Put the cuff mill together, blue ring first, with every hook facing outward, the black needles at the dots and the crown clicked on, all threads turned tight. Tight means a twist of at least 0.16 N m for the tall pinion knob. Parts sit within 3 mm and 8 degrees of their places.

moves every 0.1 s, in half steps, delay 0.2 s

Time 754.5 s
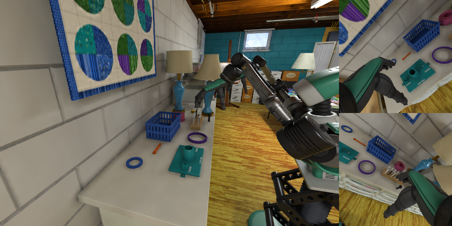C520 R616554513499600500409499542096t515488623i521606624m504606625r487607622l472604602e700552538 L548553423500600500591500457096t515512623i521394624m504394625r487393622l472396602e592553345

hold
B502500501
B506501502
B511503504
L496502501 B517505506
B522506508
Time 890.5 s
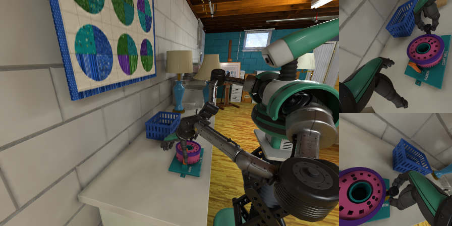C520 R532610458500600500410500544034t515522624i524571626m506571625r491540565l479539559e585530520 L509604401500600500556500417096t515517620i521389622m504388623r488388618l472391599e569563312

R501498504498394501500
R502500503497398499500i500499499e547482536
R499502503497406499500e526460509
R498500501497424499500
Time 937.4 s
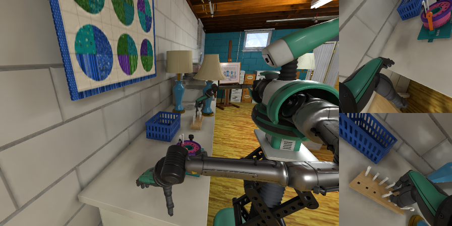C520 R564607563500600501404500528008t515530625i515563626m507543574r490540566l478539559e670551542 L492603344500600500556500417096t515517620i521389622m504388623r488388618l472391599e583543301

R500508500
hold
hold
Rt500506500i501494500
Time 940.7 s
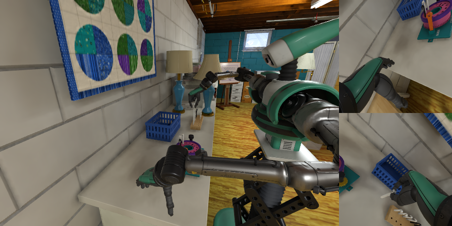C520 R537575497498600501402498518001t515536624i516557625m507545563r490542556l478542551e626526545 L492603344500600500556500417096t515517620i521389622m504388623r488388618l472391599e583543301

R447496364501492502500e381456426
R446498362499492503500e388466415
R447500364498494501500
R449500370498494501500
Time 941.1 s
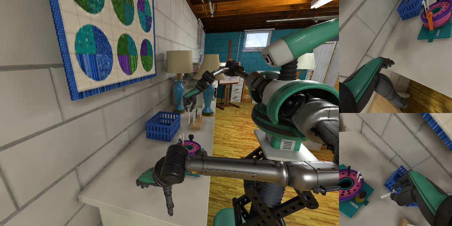C520 R526574468498600501401498513001t515536624i516557625m507545563r490542556l478542551e601516530 L492603344500600500556500417096t515517620i521389622m504388623r488388618l472391599e583543301

R456508387499494503500e425500413
R466518412499494503500e446504428
R479532444e465510453
R490544475
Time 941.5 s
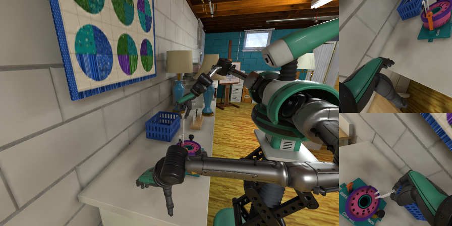C520 R515576441498600501400498508001t515536624i516557625m507545563r490542556l478542551e584515511 L492603344500600500556500417096t515517620i521389622m504388623r488388618l472391599e583543301

R497542495
R498528501
R499514503
hold
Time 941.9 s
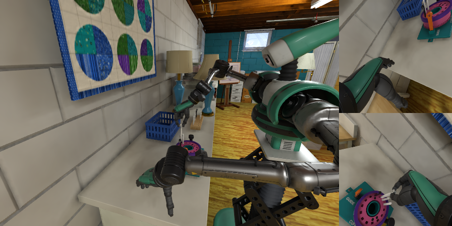C520 R513583437497600501400497508001t515536624i516557625m507545563r490542556l478542551e581518508 L492603344500600500556500417096t515517620i521389622m504388623r488388618l472391599e583543301

R500500500
hold
hold
hold
R496512501501502502500
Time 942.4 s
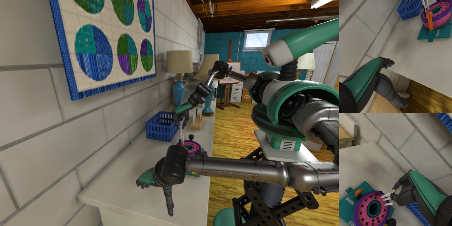C520 R513584437497600501400497508001t515536624i516557625m507545563r490542556l478542551e581519508 L492603344500600500556500417096t515517620i521389622m504388623r488388618l472391599e583543301

R491524501502506503500
R493528500
R497524499t503511497r500501500
R498518501
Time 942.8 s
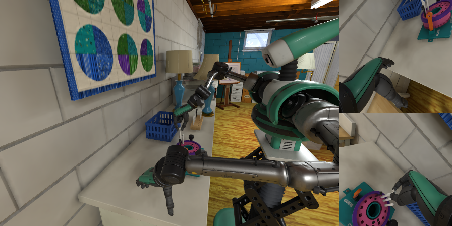C520 R512588437496600502401496510001t515536624i516557625m507545563r490542556l478542551e579520506 L492603344500600500556500417096t515517620i521389622m504388623r488388618l472391599e583543301

R501514502
R501510502
R502508499
R500506500
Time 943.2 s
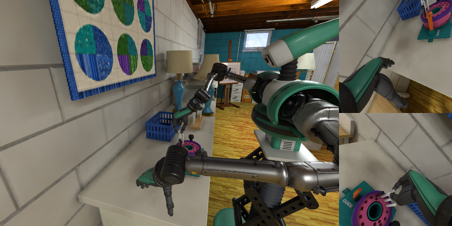C520 R512591438495600502401495510001t516536624i516557625m507545563r490543556l478542551e579522506 L492603344500600500556500417096t515517620i521389622m504388623r488388618l472391599e583543301

R500506500
hold
hold
R501492502e502488496
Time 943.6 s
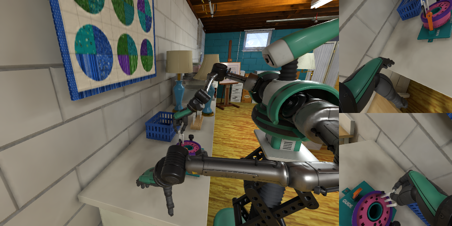C520 R512592438495600502401495510000t516536624i516557625m507545563r490543556l478542551e579522506 L492603344500600500556500417096t515517620i521389622m504388623r488388618l472391599e583543301

R503478501
R500466500
R500464500
R500470500t500511496
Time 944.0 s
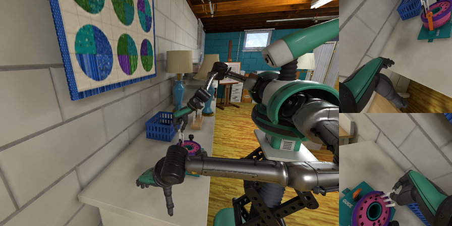C520 R512588438496600502401495510001t516535624i516557626m507545563r490543556l478542551e580520506 L492603344500600500556500417096t515517620i521389622m504388623r488388618l472391599e583543301

R500480500
R500490500
R500496500
hold
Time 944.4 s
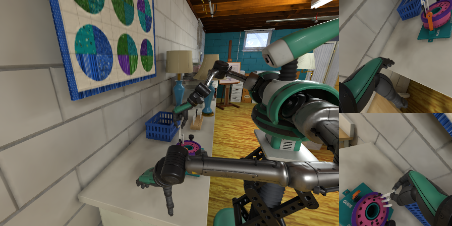C520 R512583438496600502401495510001t515536624i516557626m507545563r490543556l478542551e580518507 L492603344500600500556500417096t515517620i521389622m504388623r488388618l472391599e583543301

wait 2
R500514500502502499500
R500528500503504501500
R500532500503504501500
R501526502
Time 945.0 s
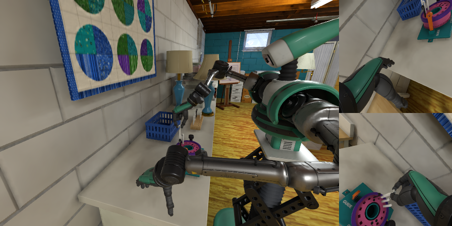C520 R512585438496600503401496511001t515536624i516557626m507545563r490543556l478542551e579519506 L492603344500600500556500417096t515517620i521389622m504388623r488388618l472391599e583543301

R501520502
R503516501
R502512499
R500508500
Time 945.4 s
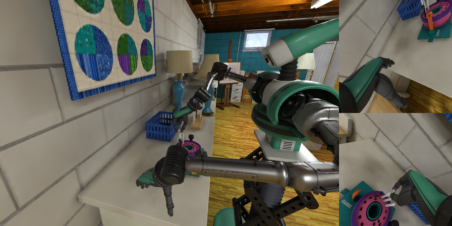C520 R512591438496600504401495513001t515536624i516557626m507545563r490543556l478542551e578521505 L492603344500600500556500417096t515517620i521389622m504388623r488388618l472391599e583543301

R500504500
R500502500
hold
hold
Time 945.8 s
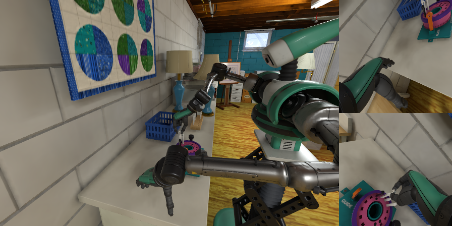C520 R512592438496600504401495513001t515536624i516557626m507545563r490543556l478542551e578522505 L492603344500600500556500417096t515517620i521389622m504388623r488388618l472391599e583543301

R500516500e498502497
R500530500e494506492
R500538500
R500534500
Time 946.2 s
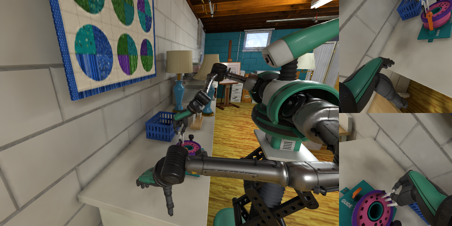C520 R512595438496600504401495513001t515536624i516557626m507545563r490543556l478542551e578523504 L492603344500600500556500417096t515517620i521389622m504388623r488388618l472391599e583543301

R501526502
R501514502
R500506500
hold
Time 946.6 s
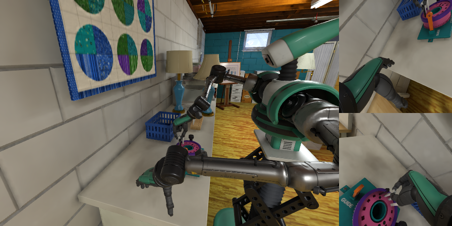C520 R512601438496600504401495513001t515536624i516557626m507545563r490543556l478542551e577525504 L492603344500600500556500417096t515517620i521389622m504388623r488388618l472391599e583543301

hold
hold
Rt501506499i501494498
Rt499500500i500499500
R501498502t500499500i500501500
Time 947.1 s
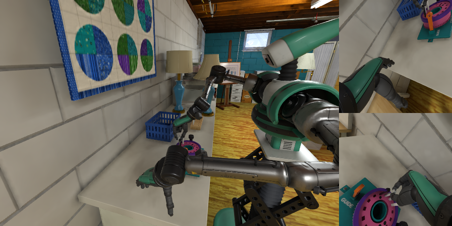C520 R512601438496600504401495513001t515535624i516558626m507545563r490543556l478542551e577526504 L492603344500600500556500417096t515517620i521389622m504388623r488388618l472391599e583543301

R501494502t500499500i500502500
R500476500t501498500i500502500
R502456503t500498500i499503500
R509452520t500497500i499503500m500500501
